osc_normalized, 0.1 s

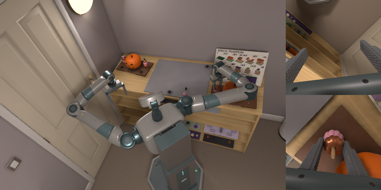R 236 -682 76, 0 0 -100, -21 -98 0, 47. L 507 127 293, 0 0 -100, 0 100 0, 128. Base. Camera -650 233 1581, 62 -17 -76, -47 -86 -20

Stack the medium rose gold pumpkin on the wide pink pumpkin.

[0.000, 0.000, 0.000, 0.000, 0.000, 0.000, 0.09, 0.000, 0.000, 0.000, 0.000, 0.000, 0.000, -1.00, 0.000, 0.000, 0.000]
